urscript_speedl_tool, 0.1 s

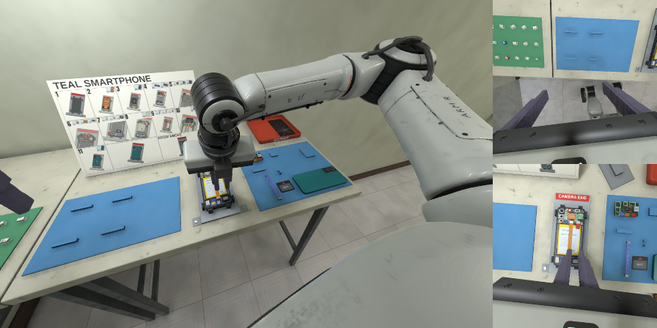R -66 336 292, -10 95 28, 97 4 24, 15. L -385 198 104, 0 100 0, 88 0 48, 128. Head -28 42. Camera 406, 0 67 74, 100 0 0

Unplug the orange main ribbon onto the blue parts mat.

speedl(in_tool([-0.021, -0.038, 0.069, -0.01, 0.05, -0.08]), a=5) # right
rq_move(224) # right
speedl(in_tool([0.000, 0.000, 0.000, 0.00, 0.00, 0.00]), a=5) # left
rq_move(0) # left
set_head([0.00, 0.00])
